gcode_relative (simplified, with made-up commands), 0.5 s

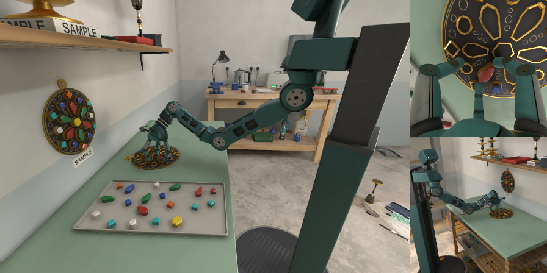R 559 310 28, 3 18 -98, -12 -98 -18, 63, tips 0 -40 153, 34 20 153, -35 20 152. Base. Camera -153 714 478, 63 -66 -40, -72 -69 0

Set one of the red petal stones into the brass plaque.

G91 G1 X-18.2 Y5.0 Z23.8 A-0.1 B0.1 C1.3 S49.0
M100 (thumb) 0.0 10.3 0.0
M100 (index) -9.6 -5.7 -0.6
M100 (middle) 11.9 -6.5 -1.2
